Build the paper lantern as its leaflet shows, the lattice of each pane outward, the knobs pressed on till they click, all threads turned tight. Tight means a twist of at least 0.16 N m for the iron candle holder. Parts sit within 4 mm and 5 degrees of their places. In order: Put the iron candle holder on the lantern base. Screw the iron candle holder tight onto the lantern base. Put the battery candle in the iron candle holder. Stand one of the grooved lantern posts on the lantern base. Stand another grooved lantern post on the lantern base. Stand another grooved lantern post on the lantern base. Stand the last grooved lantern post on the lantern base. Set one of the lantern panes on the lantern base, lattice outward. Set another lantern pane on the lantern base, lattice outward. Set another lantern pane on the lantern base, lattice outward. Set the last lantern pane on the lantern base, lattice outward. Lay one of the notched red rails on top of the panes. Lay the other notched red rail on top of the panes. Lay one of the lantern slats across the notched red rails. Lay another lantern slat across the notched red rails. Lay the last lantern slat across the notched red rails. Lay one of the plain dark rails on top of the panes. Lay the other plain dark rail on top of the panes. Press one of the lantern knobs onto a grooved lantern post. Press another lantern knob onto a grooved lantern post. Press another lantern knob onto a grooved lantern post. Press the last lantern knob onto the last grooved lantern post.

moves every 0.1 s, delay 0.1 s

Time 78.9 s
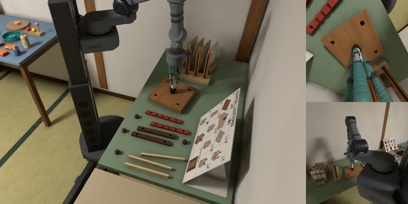C543 R528718528500600500406500534026e515586535

R500505500
R500505500
R500505500
R500505500
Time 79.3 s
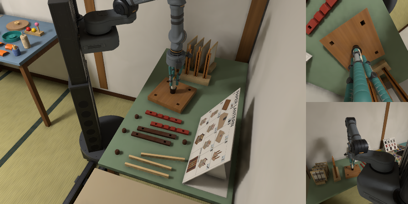C543 R528720528500600500406500534026e516588534

R500505500
R500504500
R500502500
R500500500
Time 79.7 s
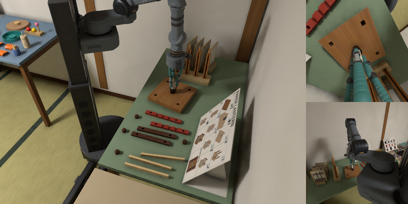C543 R528721528500600500406500534026e517589534

hold
hold
hold
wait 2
R500500500500500500513
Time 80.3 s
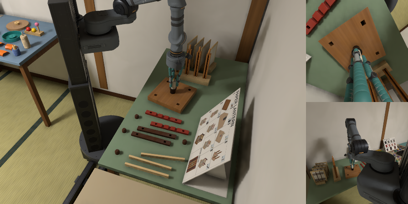C543 R528721528500600500406500534026e517589534

hold
hold
hold
hold
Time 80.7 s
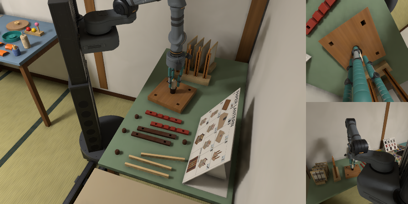C543 R528721528500600500406500534039e517589534

hold
R500490500
R500479500
R500474500
R499477500
